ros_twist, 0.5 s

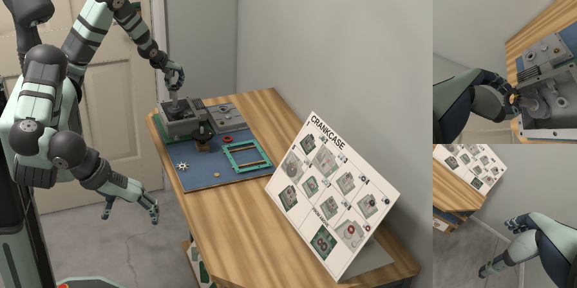R 316 -465 405, 0 0 -100, 100 0 0, 81, tips 13 -10 103, 18 89 104, 3 90 105, -11 90 102. L 396 453 175, 0 0 -100, -74 -68 0, 32, tips 13 -16 104, 20 -61 105, 5 -61 105, -9 -36 47. Base. Camera 442 -1319 1190, 5 81 -58, 100 -6 0

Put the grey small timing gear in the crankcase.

right_twist: {linear: {x: -0.001, y: 0.000, z: 0.000}, angular: {x: 0.00, y: 0.00, z: 0.00}}
right_gripper: {position: 0.081}
right_thumb: {thumb_x: 0.000, thumb_y: 0.000, thumb_z: 0.000}
right_index: {index_x: 0.000, index_y: 0.000, index_z: 0.000}
right_middle: {middle_x: 0.000, middle_y: 0.000, middle_z: 0.000}
right_ring: {ring_x: 0.000, ring_y: 0.000, ring_z: 0.000}
left_twist: {linear: {x: 0.000, y: 0.002, z: -0.029}, angular: {x: 0.04, y: 0.00, z: -0.02}}
left_gripper: {position: 0.018}
left_thumb: {thumb_x: 0.000, thumb_y: 0.000, thumb_z: 0.000}
left_index: {index_x: 0.000, index_y: 0.000, index_z: 0.000}
left_middle: {middle_x: 0.000, middle_y: 0.000, middle_z: 0.000}
left_ring: {ring_x: 0.000, ring_y: 0.000, ring_z: 0.000}
cmd_vel: {linear: {x: 0.000, y: 0.000}, angular: {z: 0.000}}
